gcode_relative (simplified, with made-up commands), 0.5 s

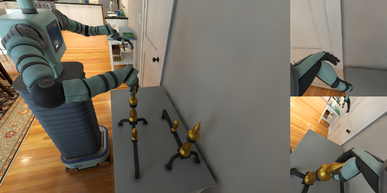R 454 -286 1081, -1 -1 -100, 51 86 -1, 23, tips 12 21 104, 18 57 105, 3 56 105. L 500 201 1158, 32 -56 -76, -87 -50 0, 69, tips 13 1 104, 18 -81 106, 3 -80 106. Base. Camera 350 -865 1552, 22 73 -64, 97 -24 6

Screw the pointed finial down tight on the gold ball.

T1 G91 G1 X0.9 Y1.2 Z-0.6 A-0.1 B0.1 C-54.3 S8.2
T2 G91 G1 X0.0 Y0.0 Z0.0 A0.0 B0.0 C0.0 S69.6
